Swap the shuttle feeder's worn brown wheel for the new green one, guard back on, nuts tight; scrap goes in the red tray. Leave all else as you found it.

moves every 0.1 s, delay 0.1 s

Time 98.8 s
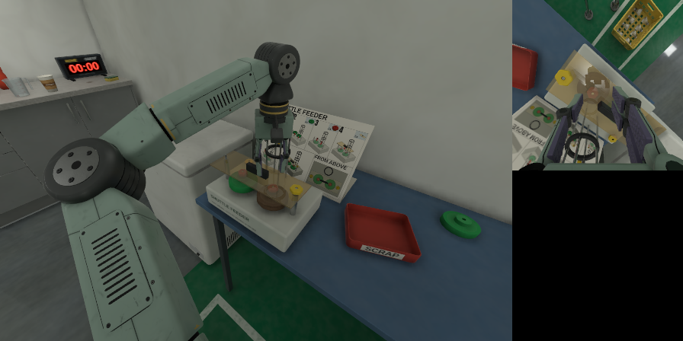C536 R513578362500600501400500507048e443547311

R539507487500547500500e520497513
R530505490500537500500e516499510
R520504494500525500500
R510502497500513500500
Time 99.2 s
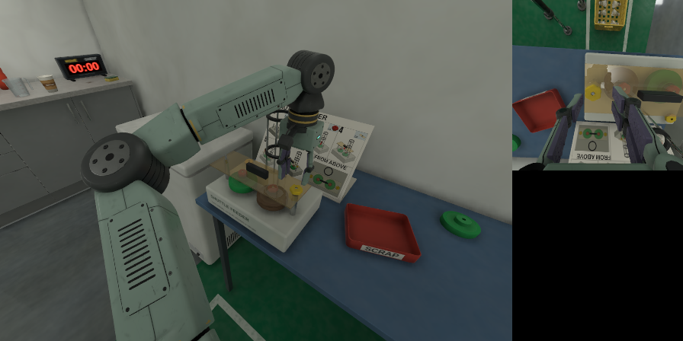C536 R527580357500600500422499563048e451548317

hold
R500500500
hold
hold
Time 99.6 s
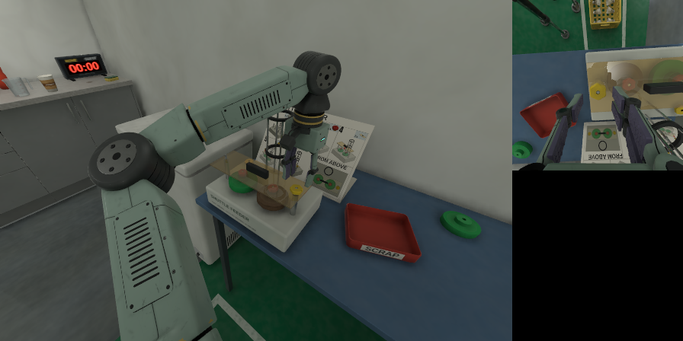C536 R529581357500600500426499568048e452548318

hold
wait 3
R500504500
R500508500499500499500
R500515500
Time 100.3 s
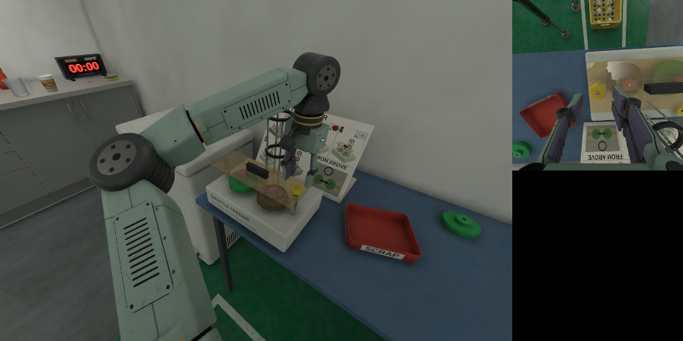C536 R529582357500600500426500568048e452548318

R499519500
R500519500
R500515500
R500511500
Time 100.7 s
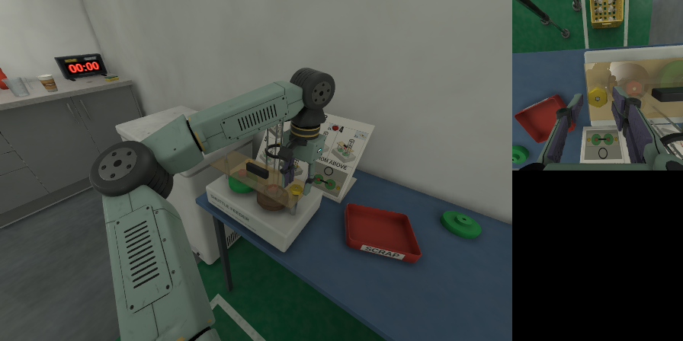C536 R529589357501600500426501567048e451552319

R500506500500500500476
R500502500
R500500500500496500500
R500500500500477500500
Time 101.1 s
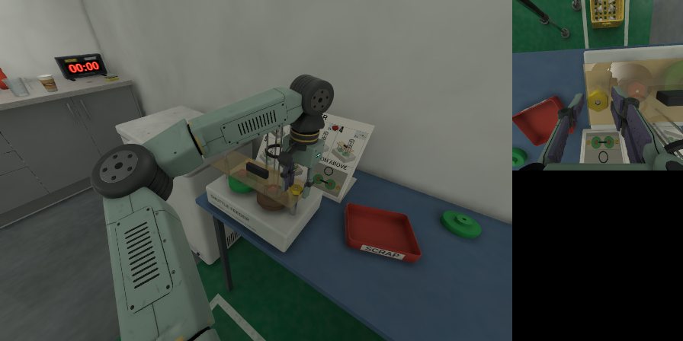C536 R529591357500600499426501567042e450554319

R500500500500457500500
R500500500500445500500
R500500500500439500500
R500500500500437500500
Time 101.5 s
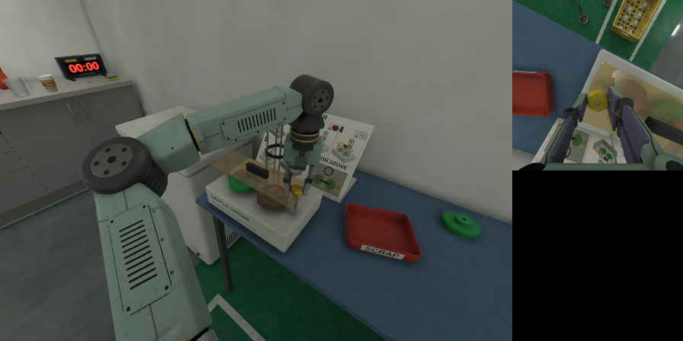C536 R529591357501600500401501512034e450550317

R500500500500439500500e500489495
R500500500500438500500
R500500500500438500500e500500500
R500500500500437500500
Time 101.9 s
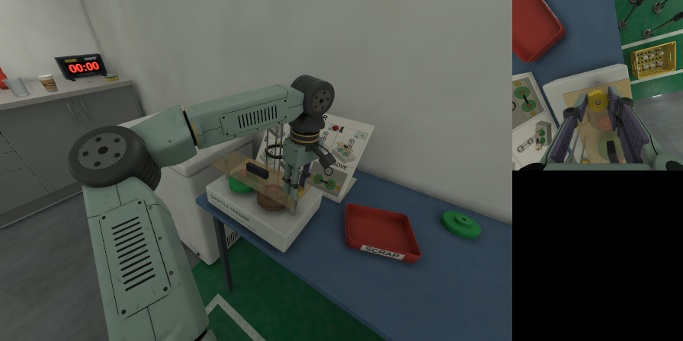C536 R529591357500600501427501432033e450544314

R500500500500437499500e501503502
R500500500500439499500e500501501
R500500500500438499500e500505503
R500500500500437499500e500498499
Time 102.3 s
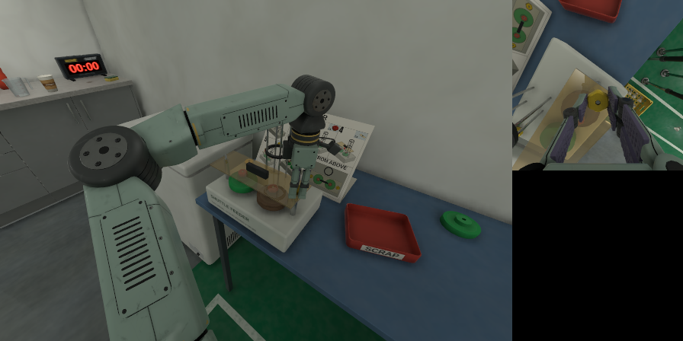C536 R529591357499600501506501400033e450544315

R501500500500438499500e500502501
R501500500500438499500e500498499
R501500500500438499500e500502501
R501500500500437499500e500498499
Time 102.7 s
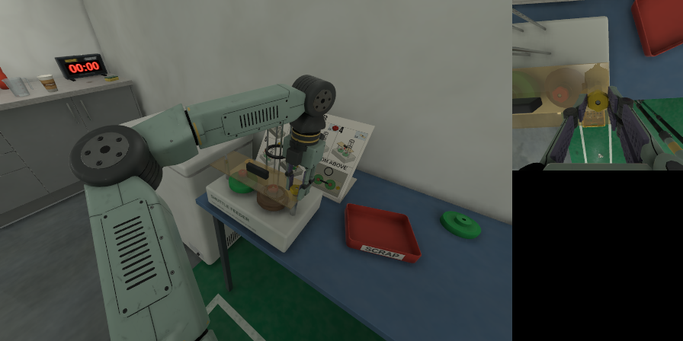C536 R529591357499600500580501441033e450544315

R501500500500438499500e499502500
R501500500500438499500e500502501
R501500500500439499500e499503501
R501500500500438499500e499501500
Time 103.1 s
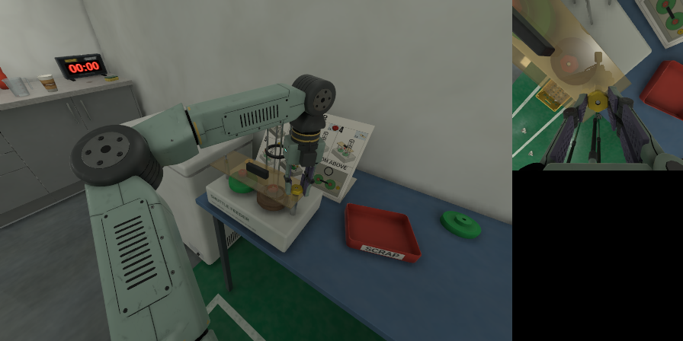C536 R529591357499600500597501525033e451544315

R501500501500438499500e499500499
R501500501500438499500e499500499
R501500501500439500500e499501500
R500500501500446500500
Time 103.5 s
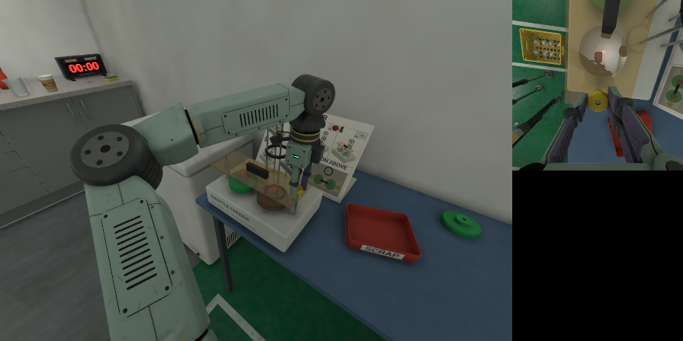C536 R529591357499600499544501590033e451543315

R500500501500456500500
R500500501500475500500
R500500501500490500500
hold
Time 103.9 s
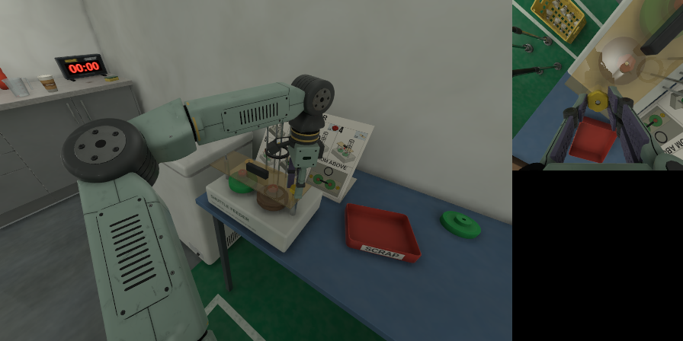C536 R529591357500600499494501600033e451540313

hold
R500500501501523500514e498511505
R500500501502545499511
R500500501501559499500
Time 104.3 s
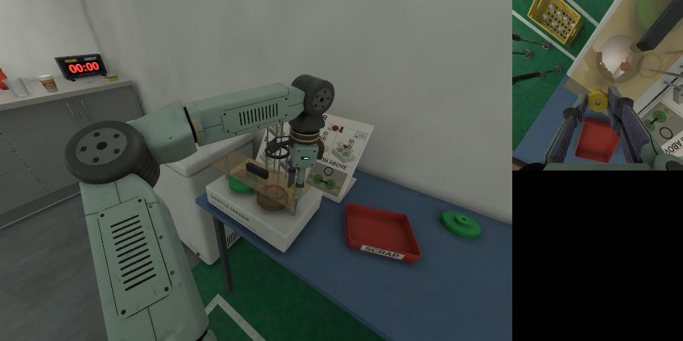C536 R529591357500600499513501599033e450542314

R500500501501561500500
R501500501501565500500
R501499501501565499500
R500500500501564500500e500510504
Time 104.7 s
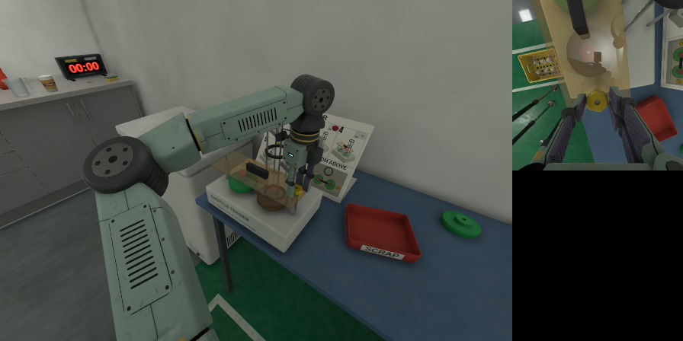C536 R529591357500600500584500554042e450550317

R499500500501561500500e500505502
R499500499500563500500e500497499
R500500500500563500500
R500500500500563500500e500498499
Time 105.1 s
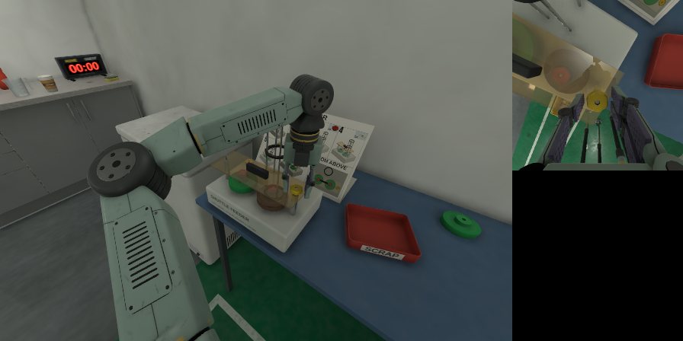C536 R529591357500600499595499470045e450552318

R500501500500563500500e500501500
R500500500501561500500e500495498
R500500500500563500500e500500500
R500500500500563500500e500500500
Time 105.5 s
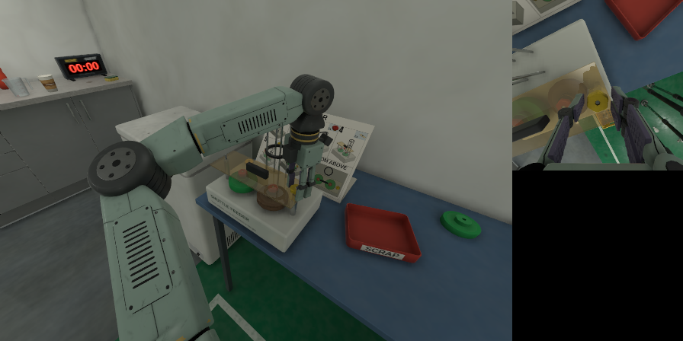C536 R529591357500600500536500407044e450552318

R500500500500563500500e501501501
R500500500501562500500e500503501
R500500500501563500500e500500500
R500500500500563500500e500500500
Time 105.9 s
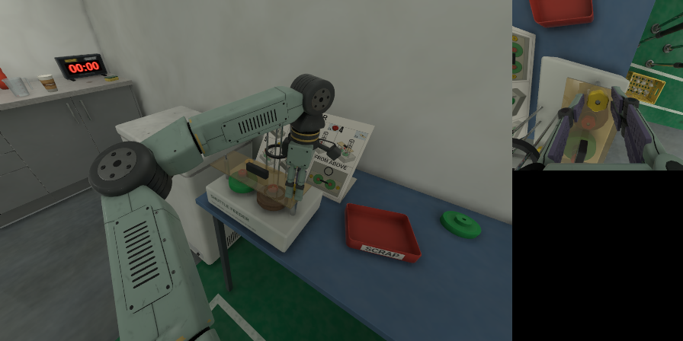C536 R529591357500600500450500413045e450552319

R500500500500562500500e500495498
R500500500500563500500
R500500500501562500500e500498499
R500500500500554500500e501498500
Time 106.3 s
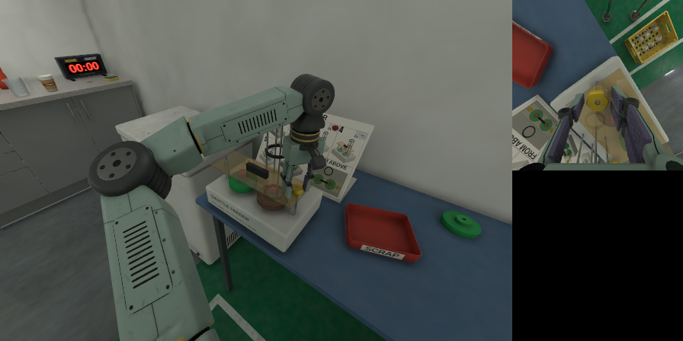C536 R529591357500600500401500484045e450552319

R500500500500540501480
R500500500500504500500
R500500500500467500500
R500499500500445500500
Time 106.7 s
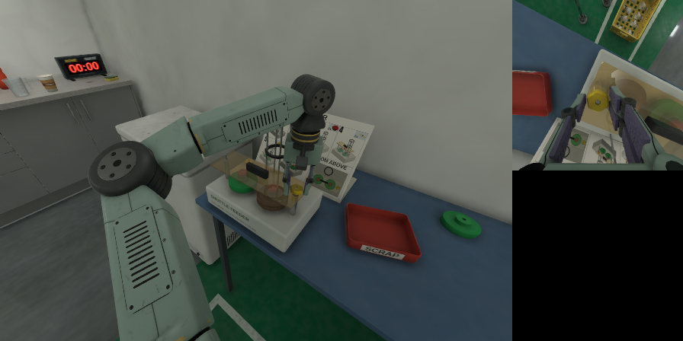C536 R529591357500600500401500516035e450552318

R500499500500438500500
R500499500500436500500
R500499500500437500500e500488494
R500499499500436500500e500494497
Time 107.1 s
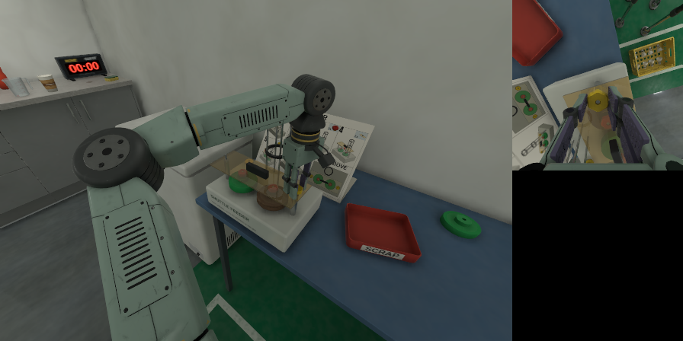C536 R529591357500600500424500435034e450545315

R500499499500438500500e500501501
R501499499500438500500e500498499
R501499500500438500500e500501500
R501499500500437499500e500497498
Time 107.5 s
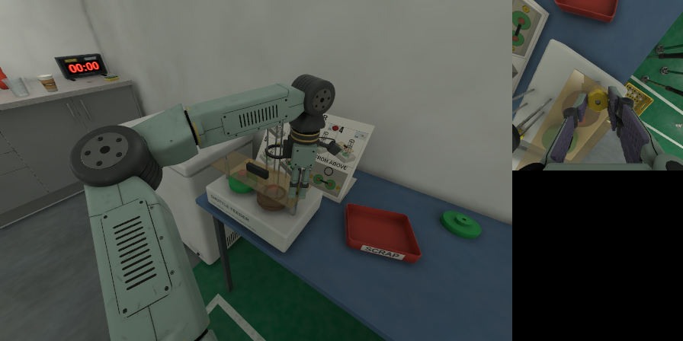C536 R529591357499600500503500400033e450544315

R501499500500438499500e499501500
R501499500500437499500e499501500
R501499500500437499500e499503501
R501499500500438499500e499504501
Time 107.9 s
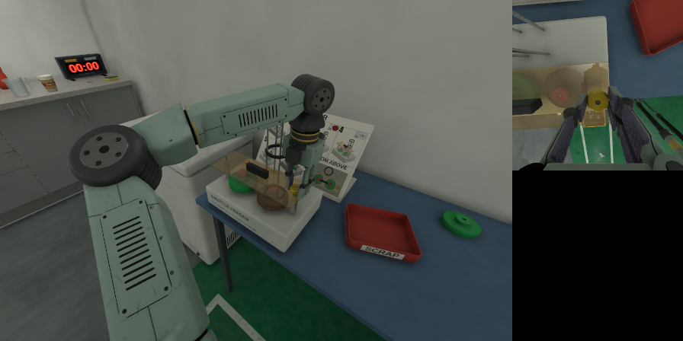C536 R529591357500600500579500439033e450543315

R501499500500437499500e499501500
R501499501500436499500e499501500
R501499501500436499500e499497498
R501499501500437499500e499503501
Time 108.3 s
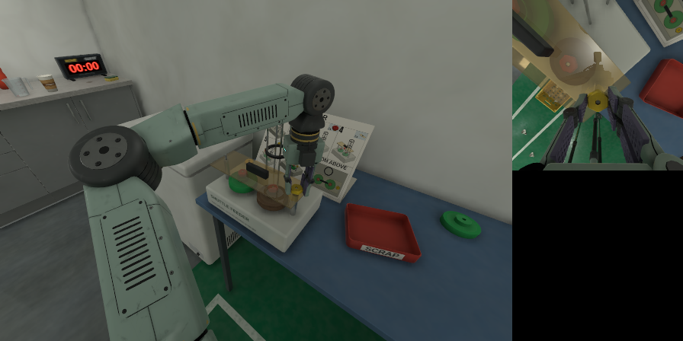C536 R529591357500600500597500523033e450544315

R501499501500437499500e500498499
R501499501500438499500e499501500
R500499501501439500500e500496498
R500499501501446500500
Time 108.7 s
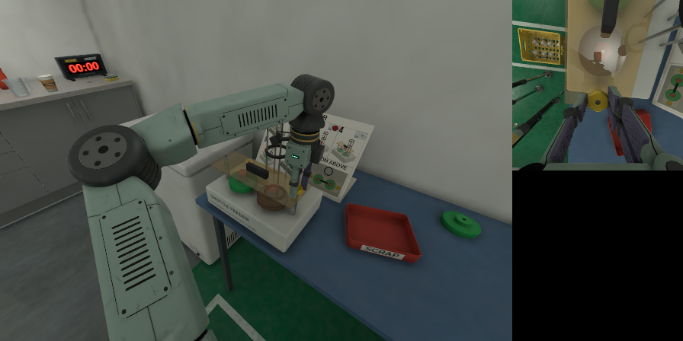C536 R529591357500600500544500590033e450544315

R500499501500457500500
R500499501500474500500
R500499501501490500500
hold
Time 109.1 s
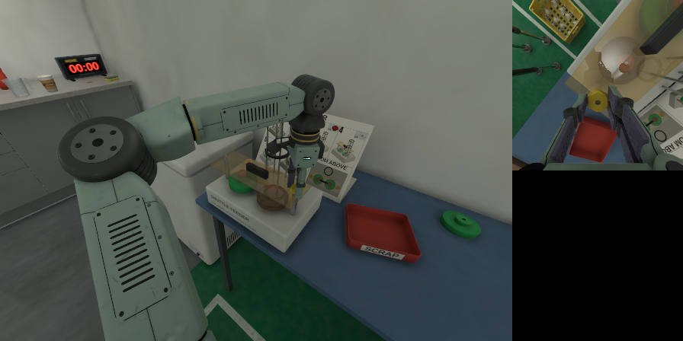C536 R529591357500600500494500600033e450540313

hold
R500499501501522500515
R500499501501545500511
R500499501501559500500e498523511
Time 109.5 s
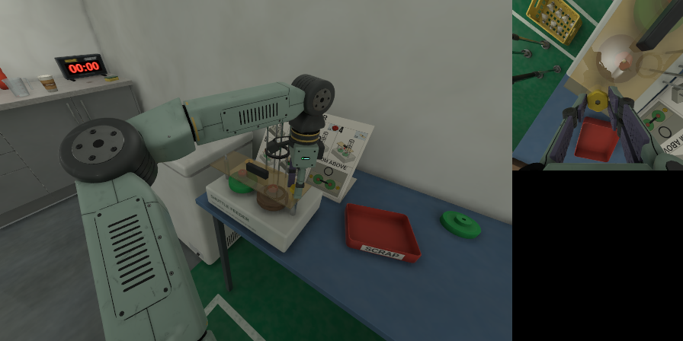C536 R529591357500600500512500599038e450540313

R500501500500563501500
R500501500500563501500
R500500500500562500500
R500500499500562500500e500510504
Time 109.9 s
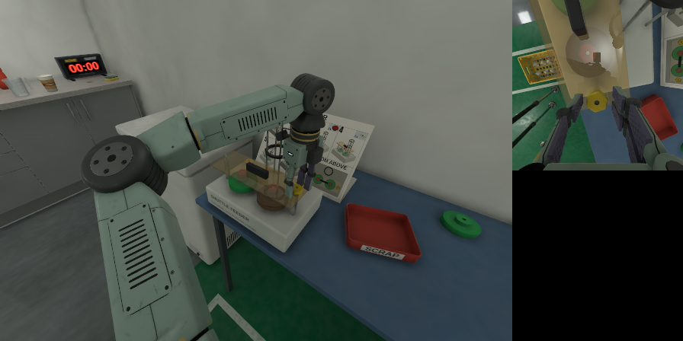C536 R529591357500600500584500554048e450549317

R500500500501562500500e500506502
R500500500501561500500e500502501
R500500500500563500500e501500501
R499500500500564501500
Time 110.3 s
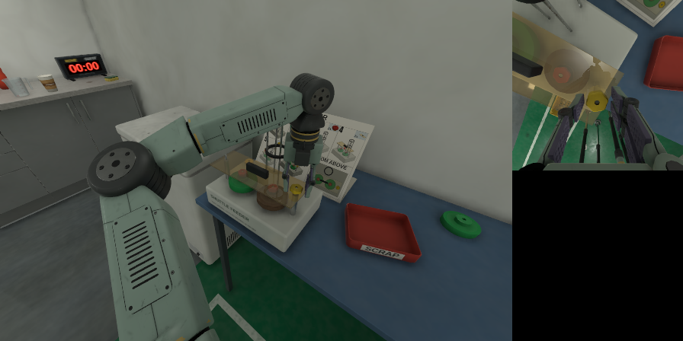C536 R529590357501600500595499469045e450552318

R500500500500562500500e501499500
R500501500500562500500e500500500
R500500500501562500500e500495498
R500500500500563500500
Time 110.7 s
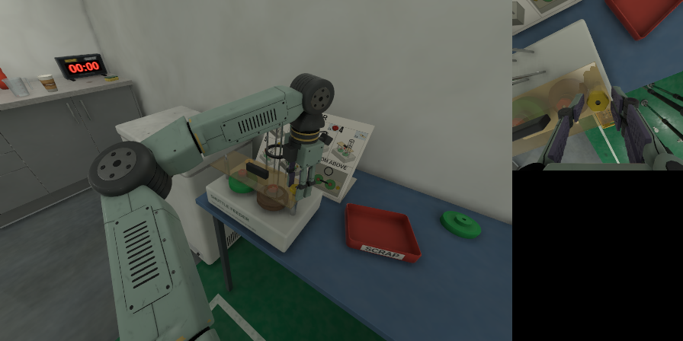C536 R529591357500600500535500407045e450552319

R500500500500562500500e500498499
R500500500500564500500
R500500500501562500500e500495498
R500500500500562500500e500499500
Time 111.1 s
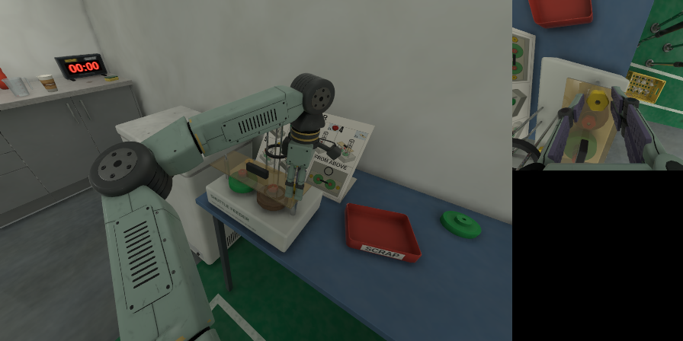C536 R529590357500600500450500414045e450553319

R500500500500562500500e500497499
R500500500500563500500e500501500
R500500500500561500500e500503501
R500499500500553500500e500497499
